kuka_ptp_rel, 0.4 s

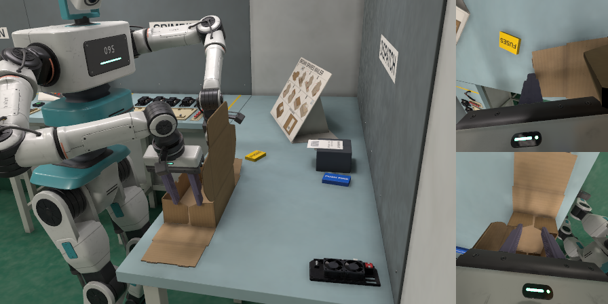R joints 56 51 -58 97 -94 84 123, 466 -202 82, -2 35 -94, -99 -12 -3, 52. L joints 99 13 -127 94 -86 82 -97, 417 183 42, -6 46 -88, 10 -88 -47, 0. Torso joints 384. Base. Camera 883 -973 564, -34 86 -38, 94 34 -5

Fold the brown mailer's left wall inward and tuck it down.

R: GRIP(52.0)
L: PTP_REL {A1 0.84, A2 -6.40, A3 1.89, A4 -5.29, A5 3.96, A6 7.06, A7 -0.39}
